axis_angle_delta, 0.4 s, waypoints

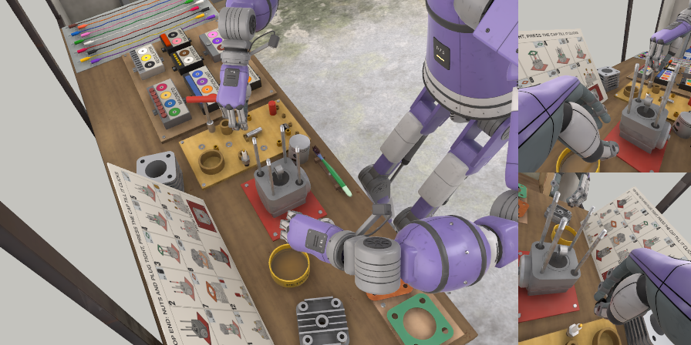R 486 -135 165, 4 4 -100, 64 77 6, 1, tips 16 40 124, 24 57 125, 6 55 125, -10 42 56. L 479 170 153, -29 -55 -78, -78 61 -14, 28, tips 15 -25 125, 21 -69 125, 4 -68 125, -13 -69 122. Base. Camera 678 537 891, -18 -57 -80, -89 43 -11

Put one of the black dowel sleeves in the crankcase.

right position: -3.7 9.2 7.0; rotation: 0.00 0.00 -1.00 25.6; gripper: 0.0; thumb: 0.0 1.1 -0.4; index: -0.1 -0.7 -0.2; middle: 0.0 -0.6 -0.3; ring: 0.0 -0.1 0.0
left position: 0.0 0.0 0.0; gripper: 2.9; thumb: 0.0 0.0 0.0; index: 0.0 0.1 0.0; middle: 0.0 0.0 0.0
base: 0.0 0.0 0.0
